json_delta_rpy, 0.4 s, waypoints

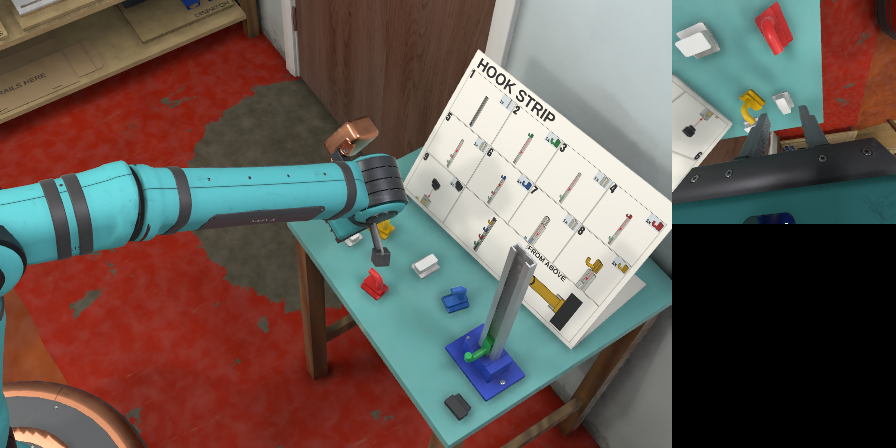R 715 -291 79, 20 26 -95, -89 44 -7, 41. Camera 84 -691 1243, 45 31 -84, 57 -82 0

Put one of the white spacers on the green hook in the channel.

{"arm": {"position": {"x": 21.8, "y": 26.2, "z": 4.5}, "rotation": {"roll": -15.2, "pitch": 11.2, "yaw": 7.4}}}
